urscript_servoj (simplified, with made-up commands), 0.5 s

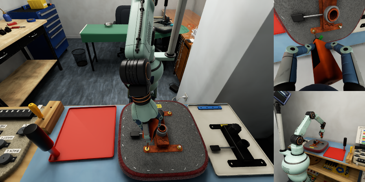R joints 8 34 85 18 48 -74, 605 -23 226, 19 20 -96, 54 79 27, 38, tips 0 -22 144, 22 14 145, -30 16 146. Torso joints 313. Base. Camera 866 -80 679, -73 2 -68, 2 100 1
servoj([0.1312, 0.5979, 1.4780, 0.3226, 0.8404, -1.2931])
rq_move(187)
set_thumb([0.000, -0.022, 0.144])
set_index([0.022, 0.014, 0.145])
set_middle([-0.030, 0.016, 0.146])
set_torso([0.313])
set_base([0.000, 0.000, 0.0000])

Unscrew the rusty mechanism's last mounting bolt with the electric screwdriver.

servoj([0.1290, 0.6100, 1.4762, 0.3205, 0.8363, -1.2914])
rq_move(213)
set_thumb([0.000, -0.001, 0.133])
set_index([-0.008, -0.004, 0.127])
set_middle([0.003, -0.001, 0.129])
